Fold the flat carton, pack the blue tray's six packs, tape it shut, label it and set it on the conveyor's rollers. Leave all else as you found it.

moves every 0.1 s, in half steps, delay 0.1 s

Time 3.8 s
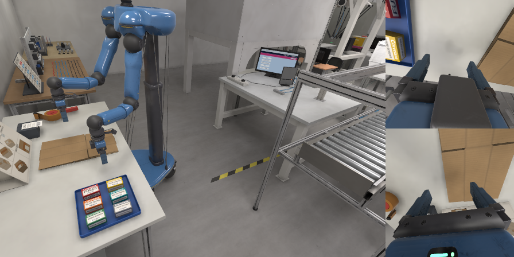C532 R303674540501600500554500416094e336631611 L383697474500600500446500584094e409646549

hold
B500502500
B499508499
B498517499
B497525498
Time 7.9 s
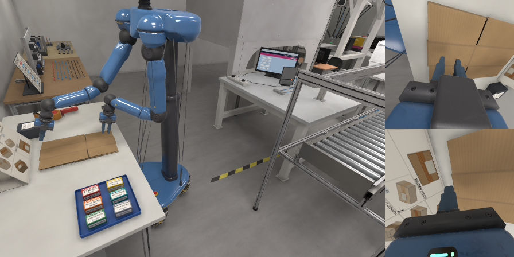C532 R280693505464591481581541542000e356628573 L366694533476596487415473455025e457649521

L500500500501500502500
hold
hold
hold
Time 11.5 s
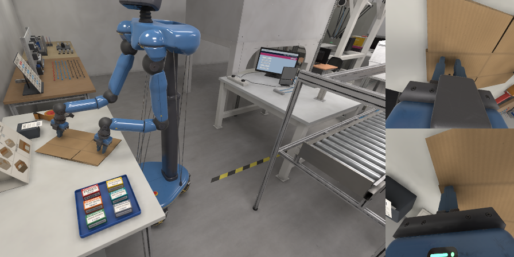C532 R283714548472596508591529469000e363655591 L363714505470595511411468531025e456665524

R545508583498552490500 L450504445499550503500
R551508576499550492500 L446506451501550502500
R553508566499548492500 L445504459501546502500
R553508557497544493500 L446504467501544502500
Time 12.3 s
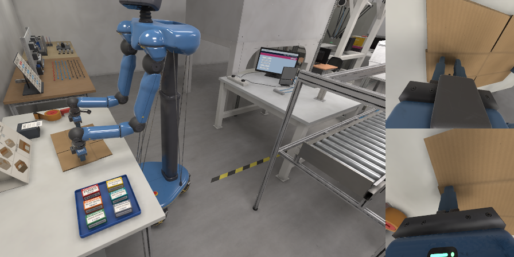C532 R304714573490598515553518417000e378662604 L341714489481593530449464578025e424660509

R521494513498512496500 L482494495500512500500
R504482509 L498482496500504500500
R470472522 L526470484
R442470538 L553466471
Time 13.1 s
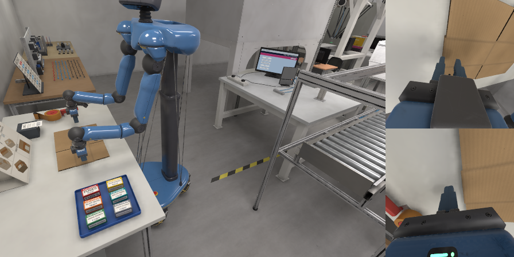C532 R291708584492599513551515415000e370661605 L352706482481593531452464580025e429661508

hold
hold
hold
hold
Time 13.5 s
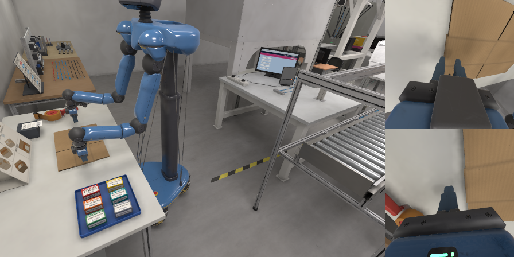C532 R291708584492599513551515415000e370661605 L352706482482593531452464580025e429661508

hold
R501500497
hold
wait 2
R494526487 L494526501500498500500
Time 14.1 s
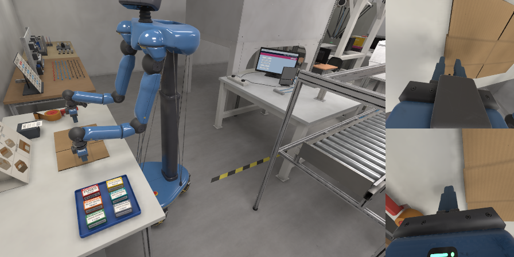C532 R291708584492599513551516415000e370661605 L352706482482593531452464580025e429661508

R490552476502498499500 L487552501500496500500
R496548476 L490550502
R505528481 L493532505
R511512484 L495514509
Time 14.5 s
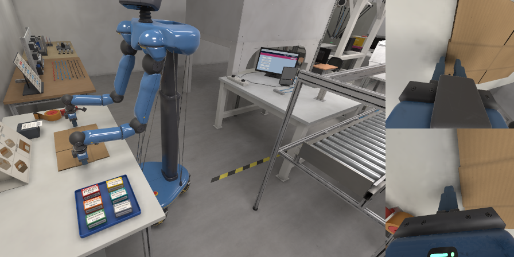C532 R290716579492599514552516416000e368660603 L350715482481593531451464579025e428661508

R513504485 L496504511
R510502487
R506500489 L496504506
R504490489498500501500 L498504505506500504500
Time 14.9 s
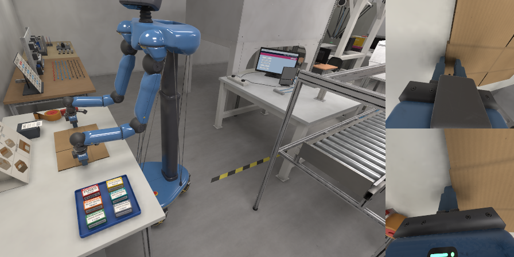C532 R292717577492599514551516416000e369660602 L350716483481594530451465580025e428661508

R503476492494500502500 L497502503512500508500
R506460489488498503500 L499500503522496515500
R507448486482498504500 L499500503528492520500
R511440480470498500500 L500498500535486524500
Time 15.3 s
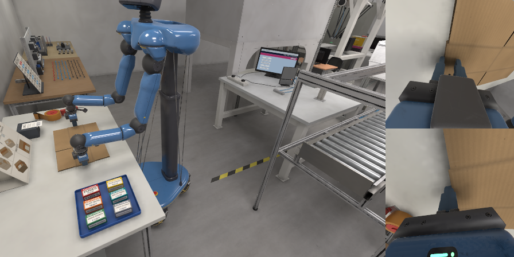C532 R293711576489599509552513415000e372661604 L350715483474588539452453574026e430661507

R514440477460496498500 L502498499535480526500
R510462483471496498500 L501500502525486517500
R505486491
hold
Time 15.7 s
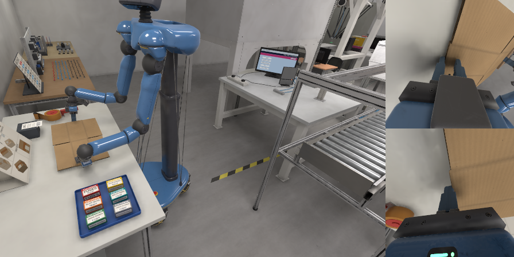C532 R294701573489599488553496415000e373662607 L350714482458575551453434559025e433661505

hold
R507472486484498503500 L500502509515486513500
R513444475468496507500 L498500512526472524500
R518434472467494510500 L491500524526468526500
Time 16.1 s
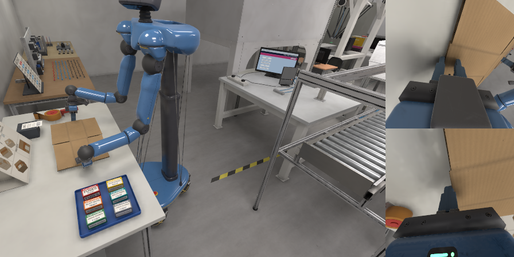C532 R295697571487597481554490416000e376662608 L350713481450569553454428551026e437663507

R517438473475496513500 L481500537520468522500
R516448471483498512500 L475500543515472515500
R516458467489498509500 L472502545512476512500
R522470460493496505500 L472502541509482511500
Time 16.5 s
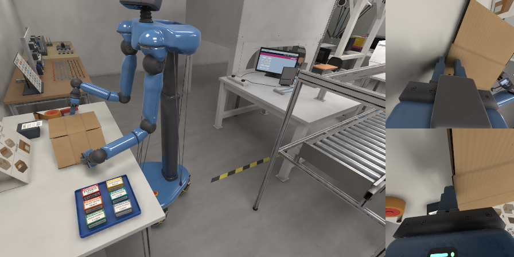C532 R298683565478591465556483419000e380663609 L348713487431555547455416532026e444665516

R525476457 L477500532506488508500
R529484452492496497500 L487502525505494507500
R531498447486492493500 L490504517505498507500
R536512443480488485500 L495504509505504507500
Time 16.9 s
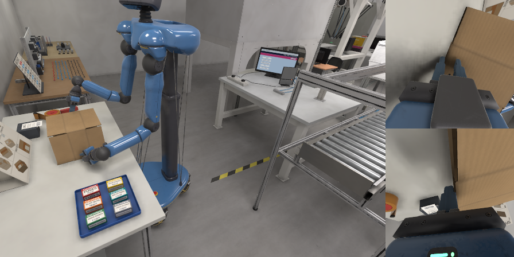C532 R303678556478589460558479421000e380663608 L344712493424548544459412524025e447665518

R539524439475484478500 L498502501503508507500
R537524440472484475500 L503500492503510507500
R538528442473484473500 L506500484505510507500
R535536445471484469500 L512500477505510507500
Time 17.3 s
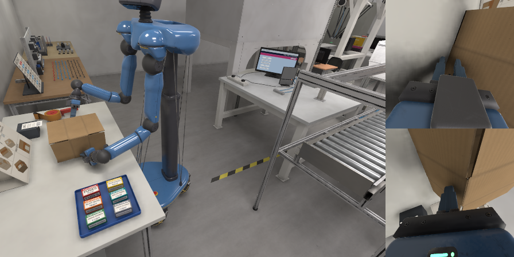C532 R312683542500581441561453436000e380663608 L345713492424541551466409523024e444664515

R531538456470486467500 L514498477504508509500
R513516490472496471500 L511494484507506510500
R491490526471504473500 L504486494507504512500
R472478551461510467500 L497478503512504517500
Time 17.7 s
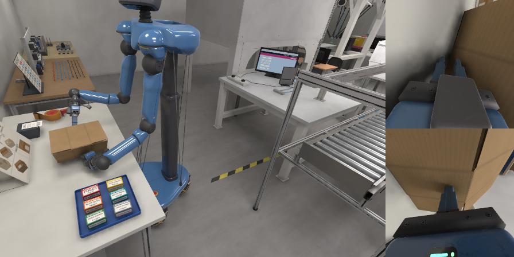C532 R316687537518566427552430450000e378663609 L347712488424534556473406520025e441664511

R462476562453514457540 L494472511516504521540
R460486563449516452540 L489464516519506524540
R465498555447516453540 L486458519519506524540
R474508540455514461540 L487458521516504521540
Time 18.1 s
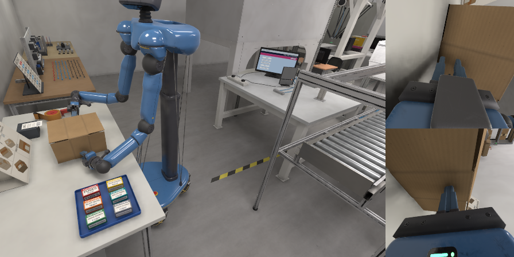C532 R308684551524528407521405477000e372662613 L345705491423514562489401509032e439663508

R483514527467510469540 L488460518512504517540
R494520511480506480540 L493466514509502511528
R501528502490504491540 L495474509
R502530499497502497540 L497482508
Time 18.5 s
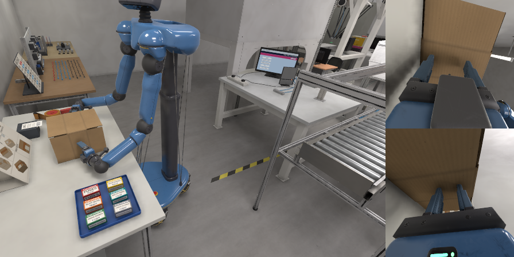C532 R305687556521501402500400499049e368661615 L343697495423501564500400500082e439663509

R500528500 L497486508501502502500
R500526500 L498492505
R500522500 L497496503500500500500
R500512500
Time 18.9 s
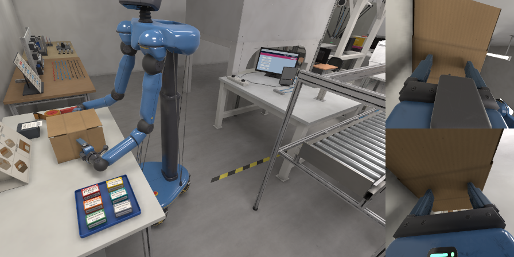C532 R305693556520500402500400500082e365660615 L342694496424500565500400500082e439663510

hold
hold
R505500491 L502500504
R508502483 L503500507
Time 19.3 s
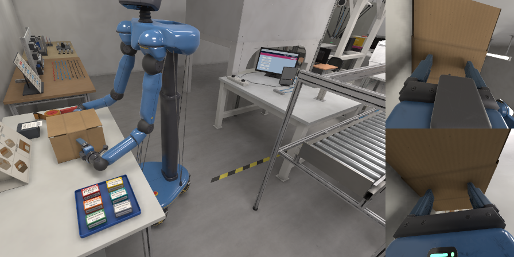C532 R305694555520500402500400500082e365660614 L342694496423500564500400500082e439663510

hold
R505500491 L499498507
R505492491501498497500 L495490504501502497500
R506482489506496493500 L496480502505504491500
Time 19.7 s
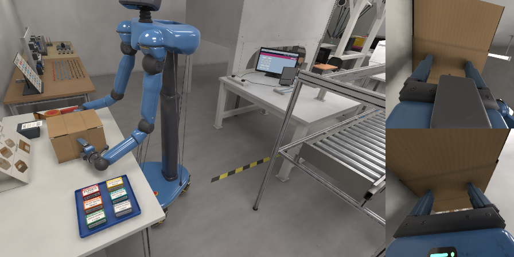C532 R305694554520500402499400500082e366660614 L343694496424500565499400500082e440664511

R509466485513496484500 L497466497512504482500
R510454483518494472500 L498454494518506472500
R511444480524492461500 L499444492525508463500
R510440478529492450500 L498438490532508453500
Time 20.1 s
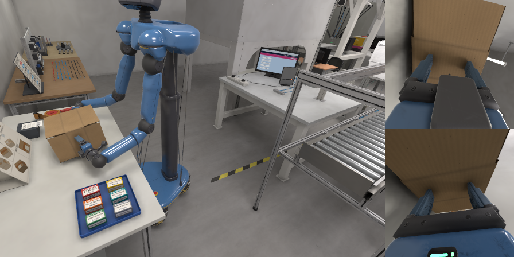C532 R306686552524506403483402490082e369661613 L343686494426505568483402489082e440663510

R511444476532492443500 L496442486538508446500
R510450474536494437500 L498448486542508440500
R512462473536494432500 L498462486543506438500
R512478473536496432500 L500478485543504438500
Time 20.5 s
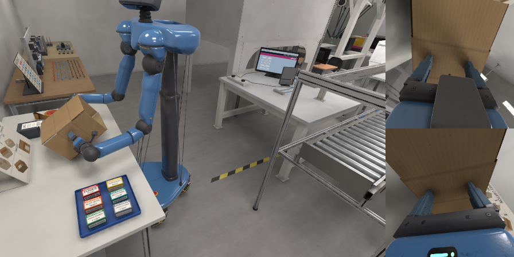C532 R308674548536516408439429464082e366660612 L343674489436516575440429463082e435662504

R510496474537498434500 L500494485541504439500
R510510474536500437500 L500508485539502439500
R509522474533500444500 L499522487535500445500
R509528476529500452500 L500530489529500452500
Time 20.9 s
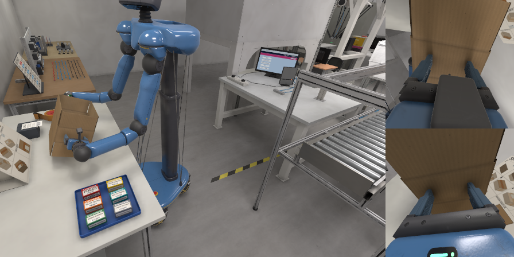C532 R309675544544520412418470452082e361658609 L344675485444520581418470451082e429658497

R508530479523500464500 L500530491523500462500
R510528483517500473500 L499526494515500474500
R507522486509500485500 L499522498509500485500
R507516491 L498516501
